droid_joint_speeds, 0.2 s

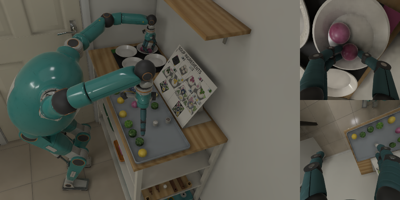R joints 7 141 37 64 -49 110 100, 469 -407 312, 0 0 -100, 0 100 0, 126, tips 0 -75 146, 12 74 147, -12 74 147. L joints 115 86 -87 62 -76 89 36, 578 516 43, 1 1 -100, 82 57 1, 35, tips 0 27 145, 12 -26 147, -12 -26 147. Torso joints 353. Base. Camera 406 -1057 1039, 10 71 -69, 100 -7 7

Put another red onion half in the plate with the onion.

[0.00, 0.00, 0.00, 0.00, 0.00, 0.00, 0.00, 0.00, 0.000, 0.000, 0.000, 0.000, 0.000, 0.000, 0.000, 0.000, 0.000, 0.00, 0.00, 0.00, 0.00, 0.00, 0.00, 0.00, 0.68, 0.000, 0.026, 0.002, 0.000, -0.022, 0.002, 0.000, -0.027, 0.001, 0.000, 0.000, 0.000, 0.00]
